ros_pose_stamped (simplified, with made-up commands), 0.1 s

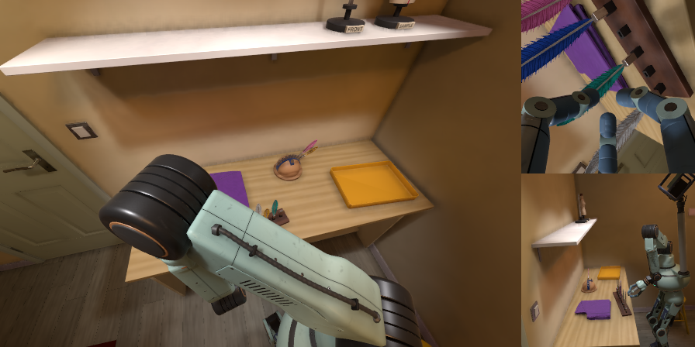R 355 193 132, 80 -10 -59, -17 91 -38, 21, tips 0 -18 146, 16 9 147, -16 9 146. Base. Camera 42 180 834, 60 -26 -76, -40 -92 0
pose: {position: {x: 0.3551, y: 0.1925, z: 0.1317}, orientation: {x: -0.163, y: 0.877, z: -0.139, w: 0.429}}
gripper: {position: 0.0205}
thumb: {thumb_x: 0.0000, thumb_y: -0.0185, thumb_z: 0.1464}
index: {index_x: 0.0155, index_y: 0.0089, index_z: 0.1467}
middle: {middle_x: -0.0160, middle_y: 0.0091, middle_z: 0.1461}
base: {forward: 0.0000, left: 0.0000, turn_left: 0.000}

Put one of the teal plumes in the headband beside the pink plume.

pose: {position: {x: 0.3578, y: 0.1860, z: 0.0868}, orientation: {x: -0.179, y: 0.871, z: -0.144, w: 0.433}}
thumb: {thumb_x: 0.0000, thumb_y: -0.0177, thumb_z: 0.1464}
index: {index_x: 0.0158, index_y: 0.0085, index_z: 0.1466}
middle: {middle_x: -0.0160, middle_y: 0.0092, middle_z: 0.1461}
base: {forward: -0.0002, left: 0.0001, turn_left: 0.000}
